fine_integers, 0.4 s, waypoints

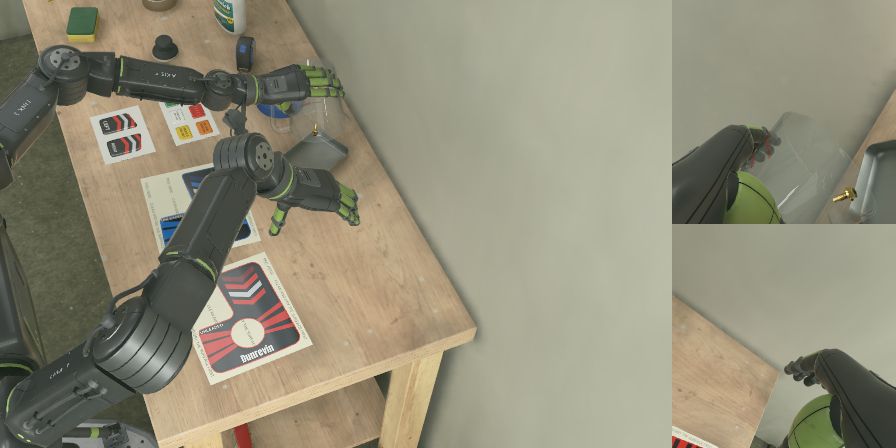R 548 -66 339, 0 0 -100, 100 0 0, 96, tips 15 -12 123, 21 106 124, 4 106 125, -13 107 122, -28 104 102. L 738 387 104, 64 19 -74, -75 35 -56, 96, tips 15 13 122, 21 -112 121, 4 -110 125, -12 -107 122, -28 -102 103. Camera 236 -821 1399, 26 55 -80, 92 -38 4
54812,-6628,33897,-22224,-22201,47,9600,1492,-1201,12307,2112,10563,12425,393,10631,12533,-1256,10666,12163,-2816,10434,10224,73824,38681,10441,-14510,19493,-3197,9600,1487,1258,12235,2123,-11222,12083,430,-10968,12497,-1191,-10658,12196,-2780,-10219,10348

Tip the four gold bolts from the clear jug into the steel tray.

54782,-6620,33914,-22224,-22205,24,9600,1492,-1200,12307,2112,10562,12425,393,10631,12533,-1256,10666,12164,-2816,10434,10224,73729,38239,10750,-14142,19319,-2768,9360,939,-515,12441,2109,-9263,12668,458,-9381,12691,-1104,-9587,12406,-2832,-10308,10277
